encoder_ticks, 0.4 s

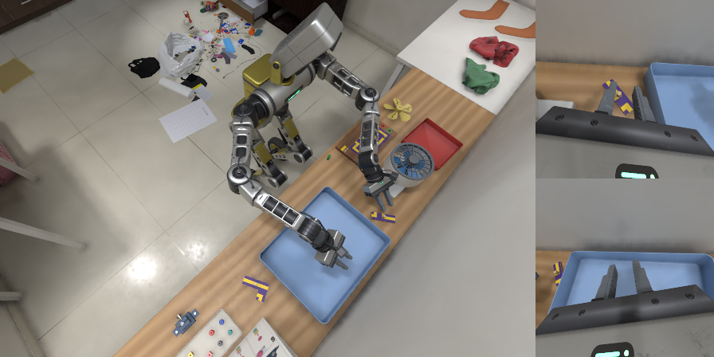R joints 103 51 -100 60 -76 44 -9, 692 -374 161, 75 21 -63, 26 -97 -1, 28. L joints 89 0 -93 58 -137 51 63, 688 -68 95, 81 -19 -55, -23 -97 0, 29. Torso joints 244. Base. Camera 567 -647 1090, -28 30 -91, 72 69 1
3214,2626,916,2729,1188,2543,1941,28,3066,2053,991,2708,491,2632,2760,29,244,0,0,2048

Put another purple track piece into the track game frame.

3162,2614,1006,2496,1302,2632,1683,28,3030,2028,976,2661,447,2612,2797,29,244,0,0,2048
